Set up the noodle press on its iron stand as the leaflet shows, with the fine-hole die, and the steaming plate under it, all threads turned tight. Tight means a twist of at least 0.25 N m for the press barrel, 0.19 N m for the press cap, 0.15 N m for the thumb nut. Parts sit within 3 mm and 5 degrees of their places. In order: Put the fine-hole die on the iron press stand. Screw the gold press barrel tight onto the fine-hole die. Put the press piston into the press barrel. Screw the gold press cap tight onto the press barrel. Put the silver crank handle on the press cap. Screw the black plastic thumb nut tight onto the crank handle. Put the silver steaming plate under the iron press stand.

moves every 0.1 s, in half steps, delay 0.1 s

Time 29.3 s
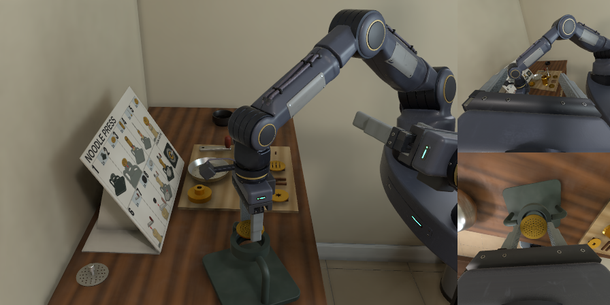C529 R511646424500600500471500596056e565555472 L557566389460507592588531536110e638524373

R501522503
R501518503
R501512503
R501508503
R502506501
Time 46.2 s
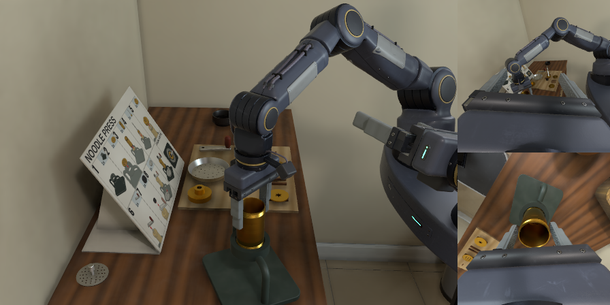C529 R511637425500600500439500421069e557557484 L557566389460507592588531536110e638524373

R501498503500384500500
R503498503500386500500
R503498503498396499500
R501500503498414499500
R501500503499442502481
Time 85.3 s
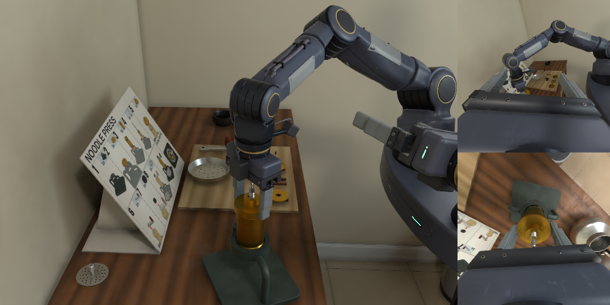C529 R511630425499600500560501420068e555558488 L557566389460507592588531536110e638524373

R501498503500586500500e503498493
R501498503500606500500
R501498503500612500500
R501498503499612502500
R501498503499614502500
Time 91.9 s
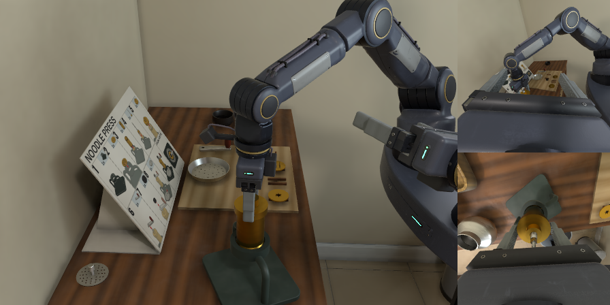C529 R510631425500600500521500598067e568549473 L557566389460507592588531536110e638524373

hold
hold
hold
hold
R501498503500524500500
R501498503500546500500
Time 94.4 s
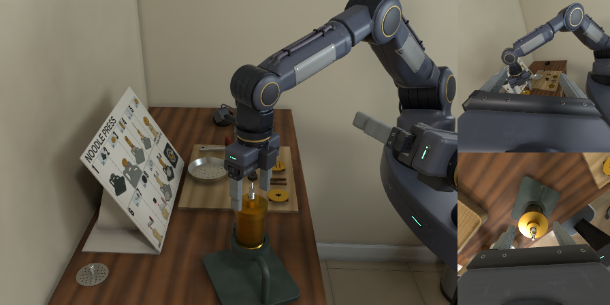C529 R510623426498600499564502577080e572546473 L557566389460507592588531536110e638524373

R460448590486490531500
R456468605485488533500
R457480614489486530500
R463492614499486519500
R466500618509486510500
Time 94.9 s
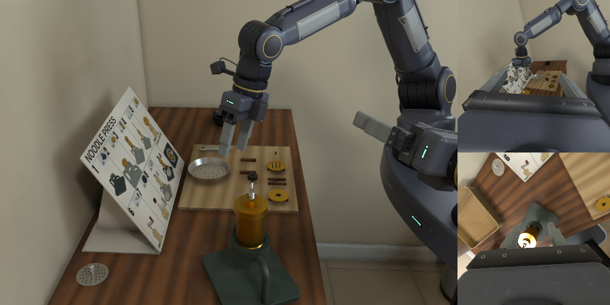C529 R500610449474596487552525581052e580530494 L557566389460507592588531536110e638524373

R469508617514486503500
R470512619515486501500
R474518621515486501500
R477520619515486501500
R479524618515484501500
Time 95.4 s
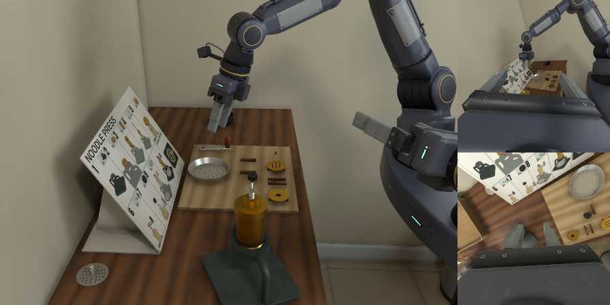C529 R491613482471596494539518590041e578530508 L557566389460507592588531536110e638524373

R480528614514484503500
R482532615514484503500
R483536620515484501500
R484538618515484501500
R486542612512486502500
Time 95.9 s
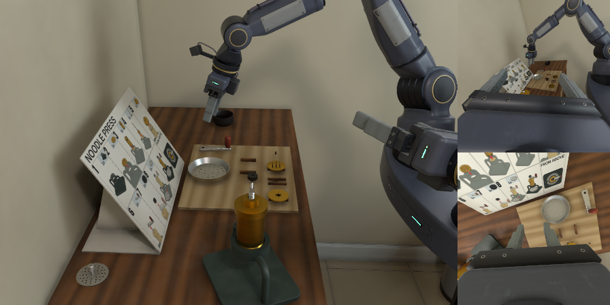C529 R485621514470596502525506597041e574533520 L557566389460507592588531536110e638524373

R489546614512486502500
R495550611513484500500
R498554608510486495500
R502558603505488487500
R506566596499486474500
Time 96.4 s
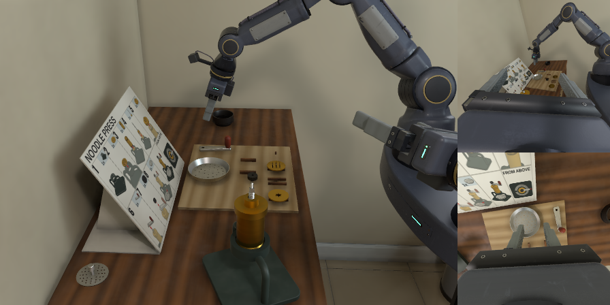C529 R482635544471595508510495599041e568541532 L557566389460507592588531536110e638524373

R514572588494486466500
R517574575491490467500
R515570557491492473500
R511558532495494485500
R507546515498496493500
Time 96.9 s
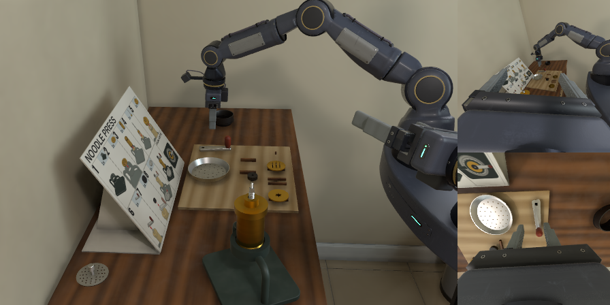C529 R485654566497600500498500600041e556565544 L557566389460507592588531536110e638524373

R504524506
hold
hold
hold
hold
hold
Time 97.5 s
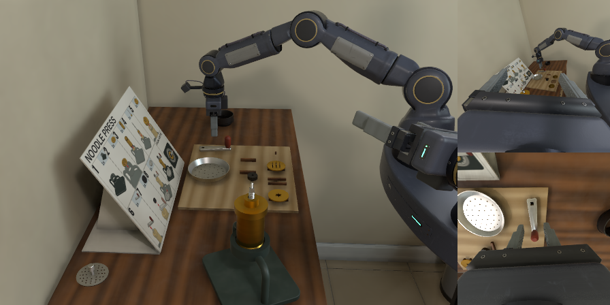C529 R486661568500600500497501600041e554570545 L557566389460507592588531536110e638524373

R501498496
hold
hold
hold
R503516499
R503534499
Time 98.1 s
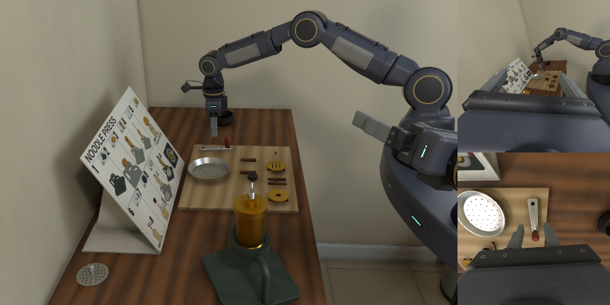C529 R486661568500600500497500600041e554570545 L557566389460507592588531536110e638524373

R502546501
R502550501
R502548501
R502540501
R503526499
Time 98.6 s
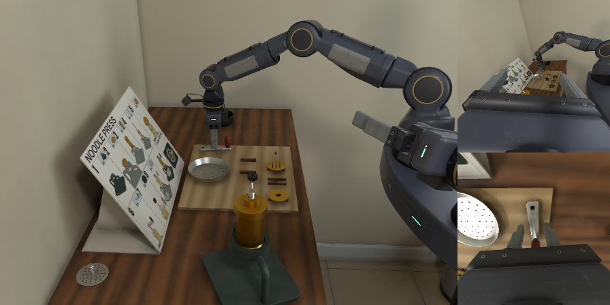C529 R486673568500600500497500600041e552578546 L557566389460507592588531536110e638524373

R503514499
R502506501
hold
hold
R503496499502500501469
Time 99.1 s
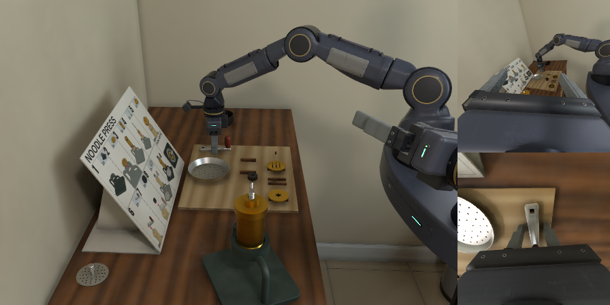C529 R486677568500600500497500600041e551580546 L557566389460507592588531536110e638524373

hold
hold
R502500501
hold
hold
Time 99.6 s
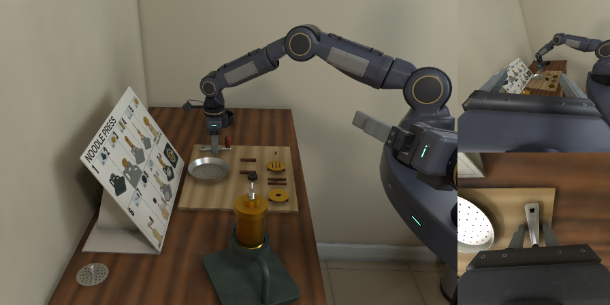C529 R486677568500600500497500600030e551580546 L557566389460507592588531536110e638524373

hold
hold
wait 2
R501478498
R501456496499500502500
R499428485502498507500
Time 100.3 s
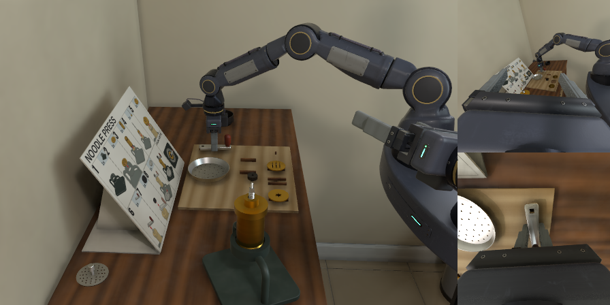C529 R486674568500600500497500600021e551579546 L557566389460507592588531536110e638524373

R495406468503496514500
R493398446508494524500
R494406430511494532500
R497412416511494532500
R502418409508494524500
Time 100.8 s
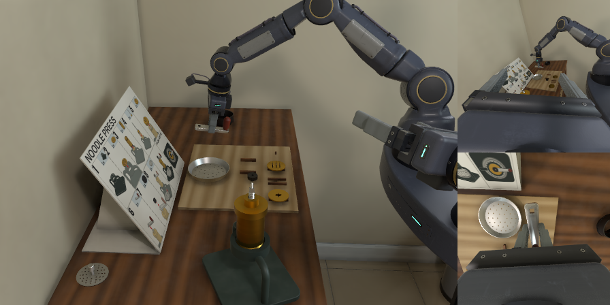C529 R484651555479598507493492599021e560554540 L557566389460507592588531536110e638524373

R509424403501492513500
R516428401497492501500
R520434401495492496500
R522436397493492495500
R526440397493492495500
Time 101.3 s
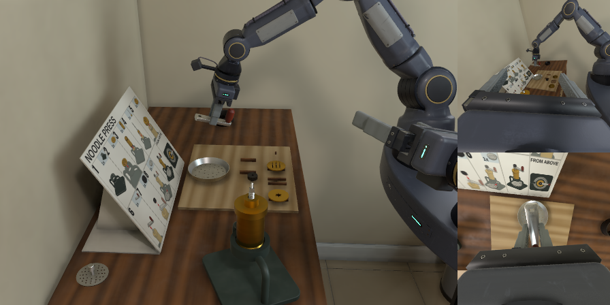C529 R487631528471596505487491599021e571537528 L557566389460507592588531536110e638524373

R529442395495490496500
R529446395494490498500
R530446392493490497500
R531452394494492498500
R532454392494492500500
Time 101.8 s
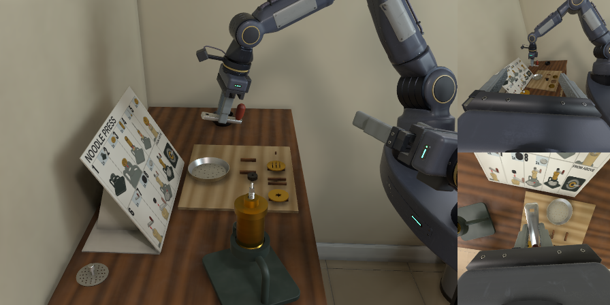C529 R494616498474597497478497598021e579530520 L557566389460507592588531536110e638524373

R535456389492492499500
R537460390492492499500
R538464388493492502500
R540468389494492500500
R542472388495492496500
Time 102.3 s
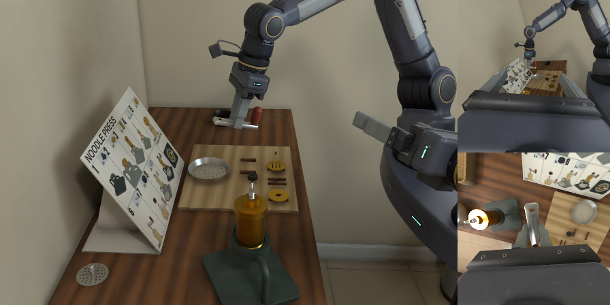C529 R503606468474596489471503596021e583526513 L557566389460507592588531536110e638524373

R543480392499492491500
R545490393509494482500
R548498394517494472500
R547512404517496472500
R536524426512496479500
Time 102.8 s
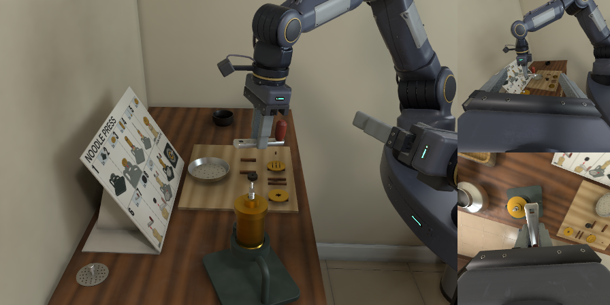C529 R515603437491599495466502594021e579531495 L557566389460507592588531536110e638524373

R525534452506498485500
R514536475503498493500
R507522494
hold
hold
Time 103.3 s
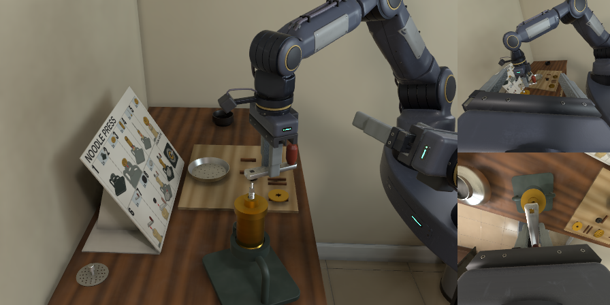C529 R520610428500600500464500593021e574538483 L557566389460507592588531536110e638524373

R501498503
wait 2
R502498505
hold
R500498504
hold
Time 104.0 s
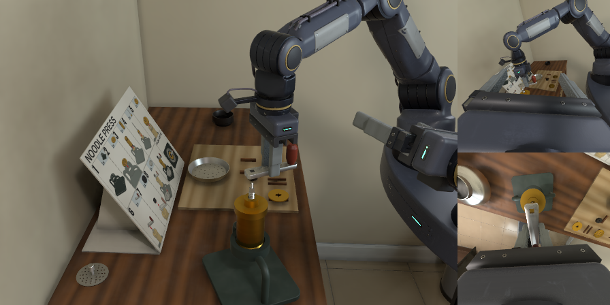C529 R520610428500600500464500593021e574538483 L557566389460507592588531536110e638524373

hold
R503498503
R503506503
R503516503
R502526505
R502530505
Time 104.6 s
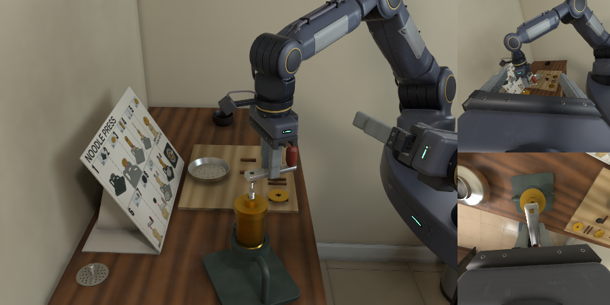C529 R519612428500600500464500593021e574539483 L557566389460507592588531536110e638524373

R501528503
R502520501
R502514501500502500500
R503508503
R501504503
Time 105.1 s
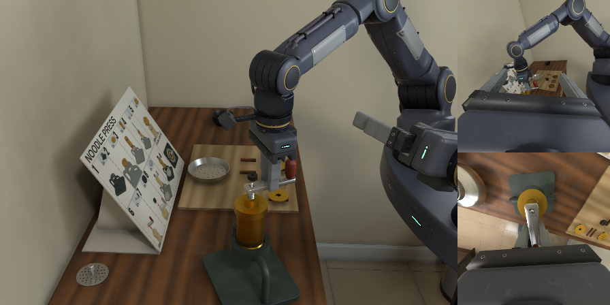C529 R519619428500600500464500593021e573540482 L557566389460507592588531536110e638524373

R501500503
hold
hold
R501500503500500500513
hold
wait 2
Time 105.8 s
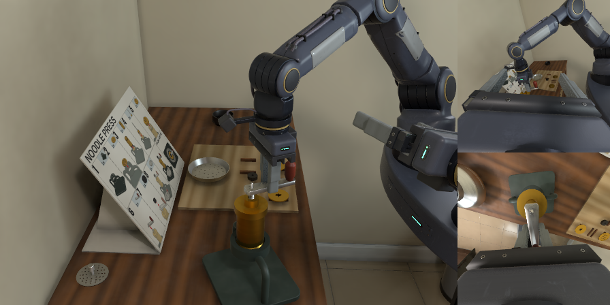C529 R519620428500600500465500594021e572540482 L557566389460507592588531536110e638524373

hold
hold
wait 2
R504478501
R502456507499498502500
R495434530497492507500
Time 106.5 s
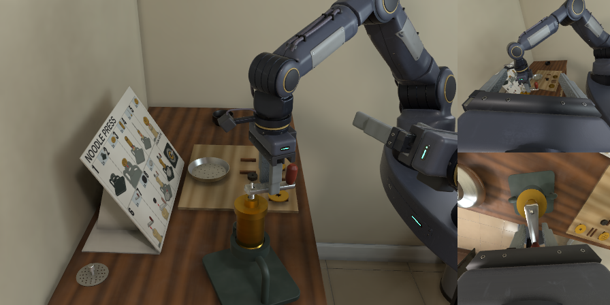C529 R519619428501600500465500594034e573540482 L557566389460507592588531536110e638524373

R486430559495484513512
R479448590489476524500
R476480609486472531500
R478506620491470531500
R482522621500468523500
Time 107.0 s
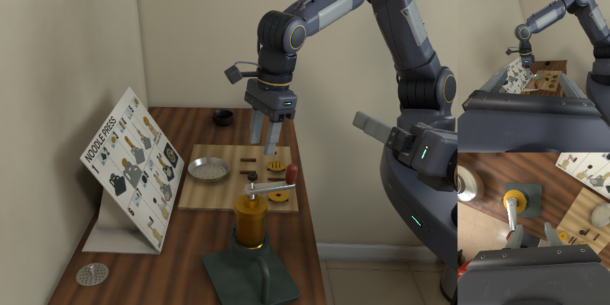C529 R515606446484598492450499586046e581528501 L557566389460507592588531536110e638524373

R489538615510468514500
R492548617516468508500
R496556612518470504500
R499562611518470503500
R502568608516470502500
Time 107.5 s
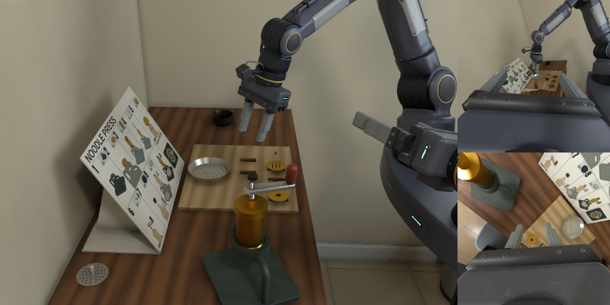C529 R512617478474596493427485566046e587525519 L557566389460507592588531536110e638524373

R504570604516470504500
R504576602516470502500
R506580592513474499500
R512586588510476485500
R518590584507476471500
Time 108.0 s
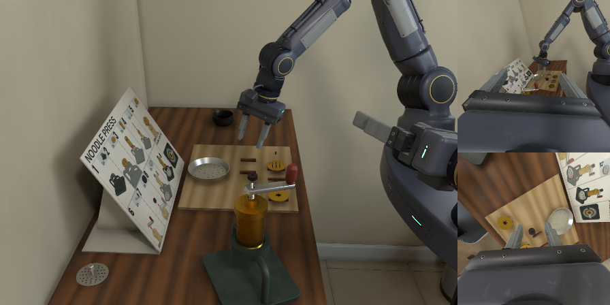C529 R512638505474597499412477541046e582529528 L557566389460507592588531536110e638524373

R516586570504480467500
R516580555500486470500
R511568534501490481500
R506552517501492492500
R504524506
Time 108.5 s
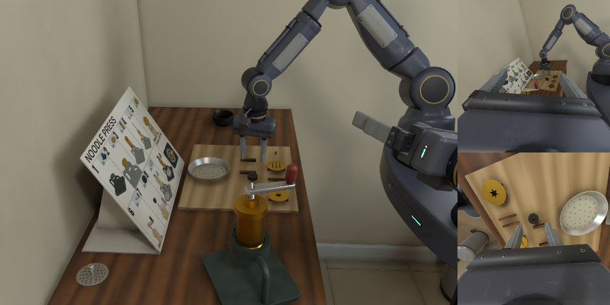C529 R516661522499600500403499525046e567544536 L557566389460507592588531536110e638524373

R504506501
R502498501
hold
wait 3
R501498498
hold
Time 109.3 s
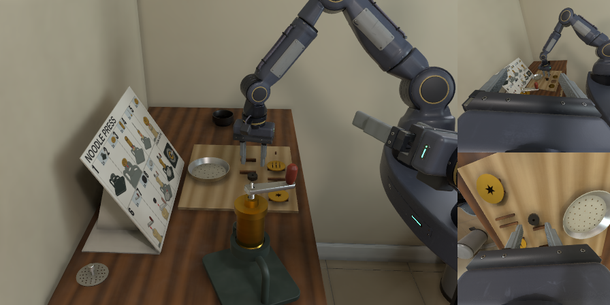C529 R516664523500600500403500523046e566546536 L557566389460507592588531536110e638524373

hold
hold
R502520501
R504542501
R501550503
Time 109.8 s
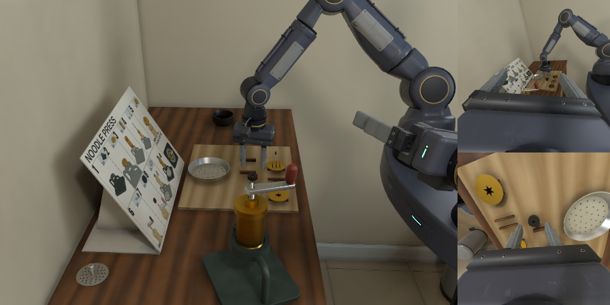C529 R516667523500600500403500523046e565547536 L557566389460507592588531536110e638524373

R501548503
R502534501
R502520501
hold
R502502501
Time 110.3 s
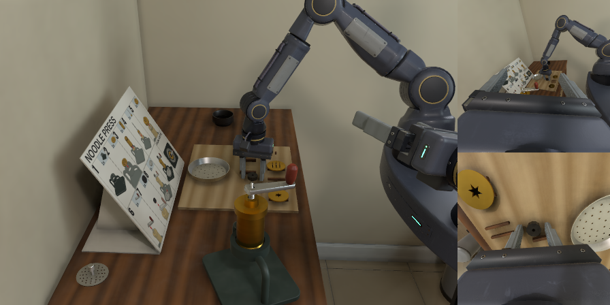C529 R516677523500600500403500523046e559553535 L557566389460507592588531536110e638524373

R502500501500500500471
hold
hold
R503498499
hold
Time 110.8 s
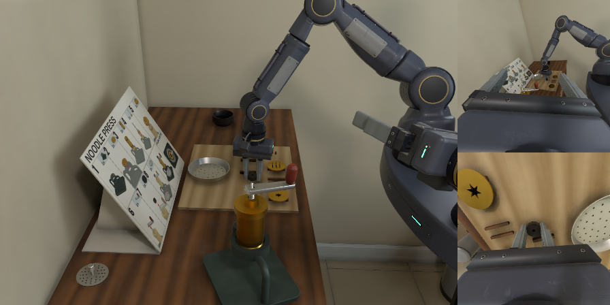C529 R516677523500600500403500523027e559554535 L557566389460507592588531536110e638524373

hold
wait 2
R502478501
R501456498499498502500
R495426485499488508500
R490404470502476518500
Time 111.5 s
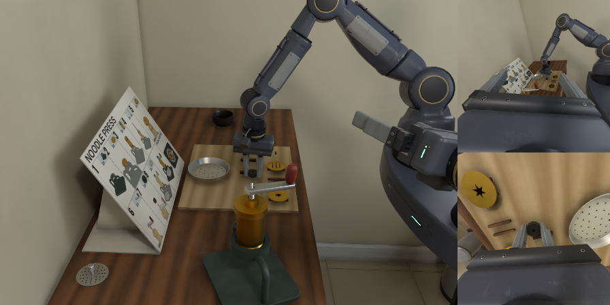C529 R516672523500600500403500522027e561550536 L557566389460507592588531536110e638524373

R483398453506466530500
R477400436508458535500
R477402425508452529500
R480408422510446519500 L499502502500500500460
R482410416512440509500 L491522512503498497460
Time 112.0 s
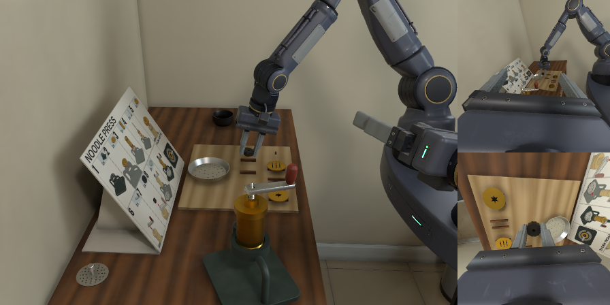C529 R511646508475597501404475488027e577534531 L557566389460507592588531536110e638524373

R485416415513438500500 L483546522506496496460
R485416409513432500500 L475568533509492493460
R487420410515430501500 L472580541510488491460
R490424407514430503500 L473586550511486489470
R493426399514426503500 L473588554509484486500
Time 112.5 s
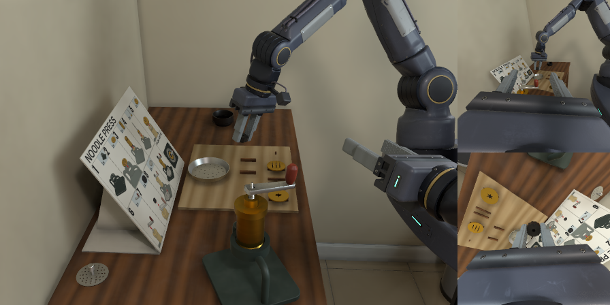C529 R506623485472596496430477432027e579531528 L551580396456503590587524542070e634528366

R494432397513426505500 L476586559509482486500
R496438396512428507500 L477584560509480488500
R501446389514426503500 L476582564509482488500
R508458388517428496500 L473574565509484488500
R514474390521434484500 L473560560508486490500
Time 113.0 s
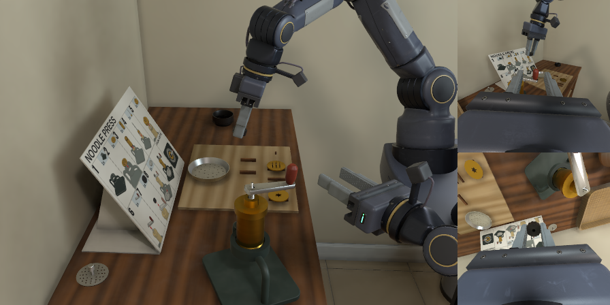C529 R504605455474596490492487401027e572535518 L544603412442500582581509558044e623540353

R522488391524438477500 L474548557505490491500e448560468
R524512407520446475500 L477528545505492493500
R527528423514454480500 L480514535
R518538451507468488500 L490504522
R512540474503480493500
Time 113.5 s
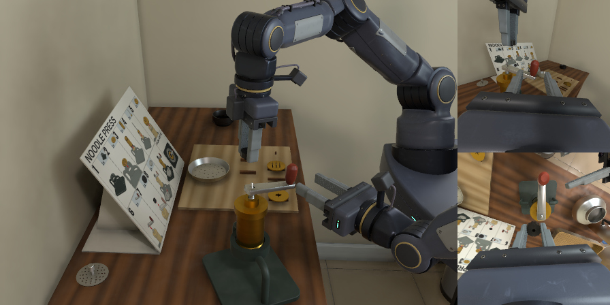C529 R509604428496600499544501410027e560550491 L537615425435500576576500565044e610553346

R505524491501490498500 L501498503
hold
R503498503
hold
hold
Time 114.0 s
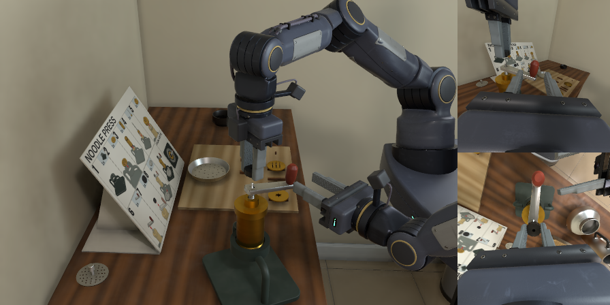C529 R511610424499600500553501415027e559553487 L536615426435500576576500565044e609554346

hold
hold
L503496503
R502498505
hold
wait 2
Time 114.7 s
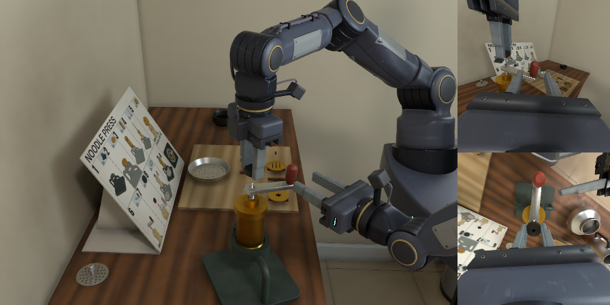C529 R510610425499600500553501415027e559553487 L536614426435500576576500565044e609553346

R501510503 L495498513
R501518503 L485498524
R501520503 L481500529500498500500
R501516503 L482498525
R503514503 L483498523
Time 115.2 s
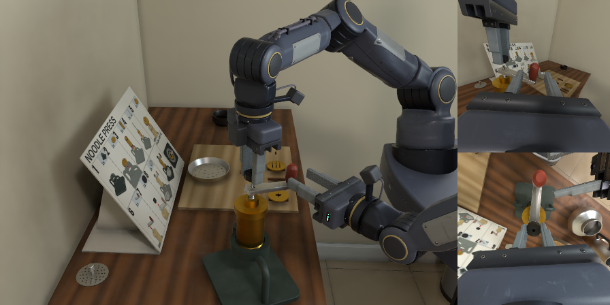C529 R510613425499600500553501415027e558554487 L533614429435500576576500565044e605555347

R503512503 L485498524500500500473
R501510503498500499500 L489498519
R501506503 L492498514
hold
hold
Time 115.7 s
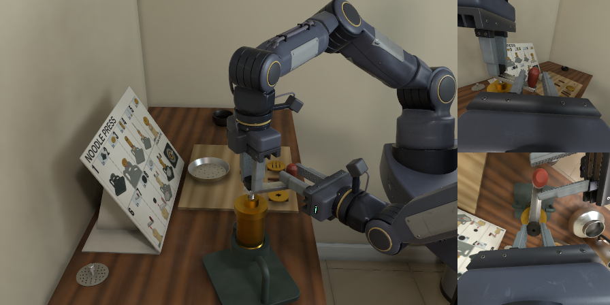C529 R510617425500600500553500415027e557555488 L529614434435500576576500565028e601557348

L503500503
hold
L503500503501500498494
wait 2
R501500503500528500500 L501496503
R501500503500560500500 L499490504
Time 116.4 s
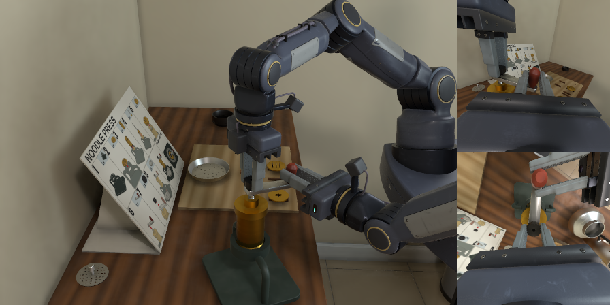C529 R510617425500600500553500415027e557555488 L529614434435499576576501565022e600557348

R501500503500586500500 L497488503
R503500503500600500500 L499490504
R504500501500610500500
R504500501500612500500
R503500503498610499500 L501496503
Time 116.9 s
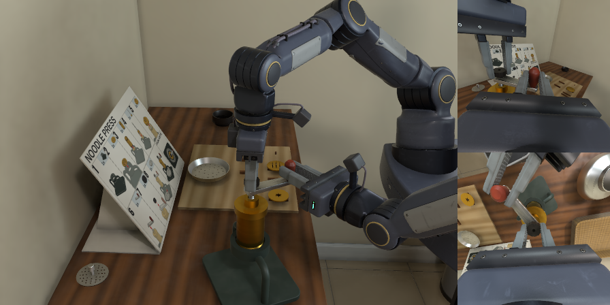C529 R510617425500600500475500403027e560552486 L528612435435500576576499565021e601555349

R503500503498612499500
R502500501500608500500
R502500501500612500500
R504500501498610499500
R503500503498612499500
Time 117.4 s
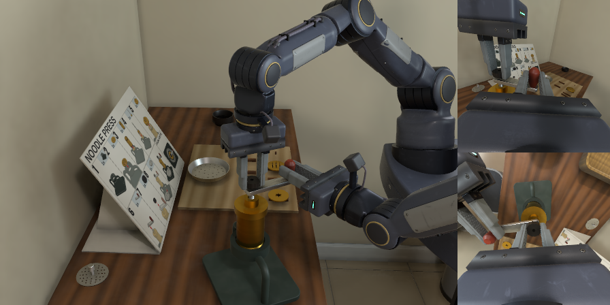C529 R510617425500600500404500473027e563550483 L528612435435500576576499565021e601555349

R502500501498612499500
R502500501498610499500
R502500501498610499500
R502500501498608499500
R501500503498612499500
